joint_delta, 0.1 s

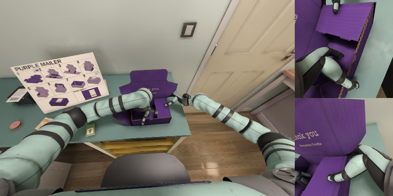R joints 25 53 -39 104 85 -36 66, 463 -138 69, -11 86 -51, 97 -1 -23, 66, tips 23 0 104, 18 78 106, 3 77 105. L joints 56 21 -63 100 88 -115 95, 361 -6 39, -45 20 -87, -81 33 49, 81, tips 14 6 103, 18 -88 105, 4 -89 106. Torso joints 309. Base. Head -3 49. Camera 99 -4 582, 61 -3 -79, -5 -100 0

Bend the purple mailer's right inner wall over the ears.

R497499500497500504484498t481502499i500500499m500499500 L496497497485514501492500t499500500i500499499m500487497 T499 B500500500
